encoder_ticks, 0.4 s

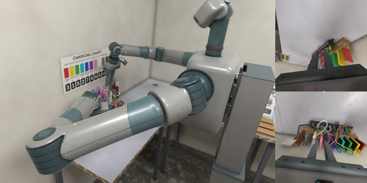R joints 83 30 -77 92 -107 93 -120, 706 -147 238, 22 0 -98, 0 100 0, 26. L joints 67 55 -83 125 -115 48 25, 556 123 158, 32 -57 -76, 76 63 -15, 20. Torso joints 765. Base. Camera -48 805 733, 44 -80 -41, -86 -50 6
2993,2386,1169,3099,828,3109,686,26,2810,2674,1107,3471,735,2594,2334,20,765,0,0,2048

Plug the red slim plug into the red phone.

2985,2476,1185,3346,863,3162,838,26,2677,2401,1124,3488,264,2949,2788,20,765,0,0,2048
